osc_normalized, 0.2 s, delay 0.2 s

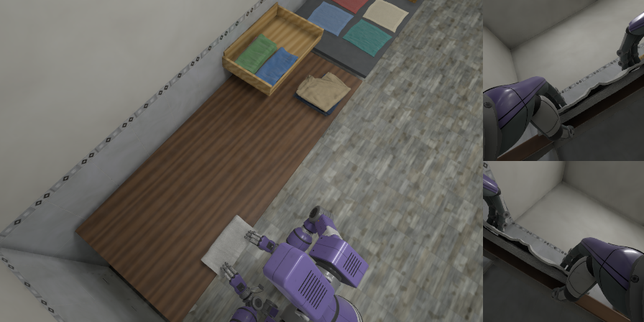R 413 -97 1, 91 16 -37, 37 7 93, 40, tips 16 17 125, 21 73 126, 4 71 126, -13 72 121. L 412 85 1, 91 -16 -38, -37 7 -93, 37, tips 15 -20 124, 21 -71 125, 4 -72 125, -12 -72 122. Base. Camera 312 146 1583, 24 -33 -91, -79 -61 2

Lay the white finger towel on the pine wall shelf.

[0.000, 0.000, 0.000, 0.000, 0.000, 0.000, 0.52, 0.002, 0.019, 0.000, 0.000, -0.027, 0.000, 0.000, -0.020, 0.001, 0.000, -0.019, 0.000, 0.000, 0.000, 0.000, 0.000, 0.000, 0.000, 0.50, 0.000, -0.021, 0.000, 0.000, 0.024, 0.000, 0.000, 0.018, 0.001, 0.000, 0.019, 0.000, 0.000, 0.000, 0.000]
